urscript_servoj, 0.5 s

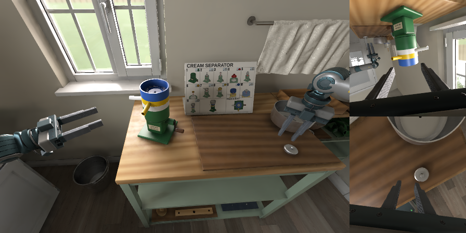R joints 111 81 -113 107 -87 87 69, 485 -544 107, 0 1 -100, -69 -72 0, 38. L joints 99 76 -125 117 38 31 38, 570 234 222, 46 -89 0, 89 46 0, 76. Torso joints 697. Base. Camera 137 -11 579, 74 -9 -67, -12 -99 0
servoj([1.9410, 1.4145, -1.9804, 1.8612, -1.5206, 1.5114, 1.2005]) # right
rq_move(179) # right
servoj([1.7365, 1.3209, -2.1805, 2.0446, 0.6615, 0.5350, 0.6586]) # left
rq_move(103) # left
set_torso([0.697])
set_base([0.000, 0.000, 0.0000])

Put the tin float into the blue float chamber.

servoj([1.8754, 1.4900, -1.9947, 1.7943, -1.5714, 1.4492, 1.0670]) # right
servoj([1.7357, 1.3201, -2.1803, 2.0435, 0.6622, 0.5355, 0.6582]) # left
set_base([0.000, 0.000, 0.0002])
